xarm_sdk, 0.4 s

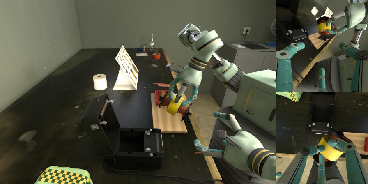R 493 -85 1101, 35 -10 -93, -70 -69 -18, 22, tips 0 1 143, 24 13 146, -26 14 146. L 472 107 1086, -9 -94 -33, -23 -31 92, 104, tips 0 60 146, 52 -30 147, -52 -30 146. Base. Camera 824 402 1456, -28 -83 -48, -94 33 -1
right.set_servo_cartesian([493.5, -85.2, 1101.2, -168.9, -18.1, -48.7])
right.set_gripper_position(134)
right.move_thumb(0.0, 1.2, 142.7)
right.move_index(24.3, 12.9, 145.8)
right.move_middle(-25.5, 13.7, 145.7)
left.set_servo_cartesian([472.5, 107.3, 1086.4, 109.8, -10.9, -9.5])
left.set_gripper_position(622)
left.move_thumb(0.0, 59.7, 146.2)
left.move_index(51.9, -30.3, 146.7)
left.move_middle(-52.2, -30.1, 146.4)
base.move(0.0, 0.0, 0.0)

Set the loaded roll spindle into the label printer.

right.set_servo_cartesian([536.4, -83.8, 1086.4, -181.9, -18.0, -9.8])
right.set_gripper_position(43)
right.move_thumb(0.0, 2.2, 141.7)
right.move_index(-0.1, 6.7, 134.3)
right.move_middle(-1.5, 7.3, 135.6)
left.set_servo_cartesian([523.6, 72.1, 1062.8, 128.9, -29.9, -14.4])
left.set_gripper_position(625)
left.move_thumb(0.0, 59.9, 146.1)
left.move_index(52.8, -30.9, 146.6)
left.move_middle(-52.1, -30.4, 146.5)
base.move(0.0, -0.1, 0.0)
